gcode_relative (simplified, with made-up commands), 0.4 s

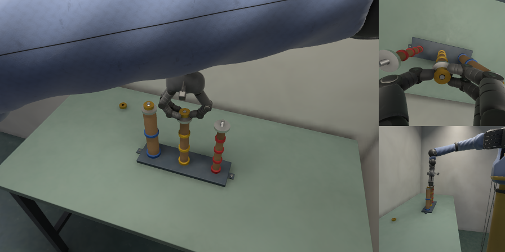R 148 -796 253, 1 0 -100, 78 62 0, 24, tips 0 -26 158, 15 20 160, -15 22 159. Base. Camera -330 -358 859, 51 -49 -71, -68 -74 2

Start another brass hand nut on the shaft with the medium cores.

G91 G1 X0.6 Y0.4 Z-0.3 A0.2 B0.0 C-42.0 S9.0
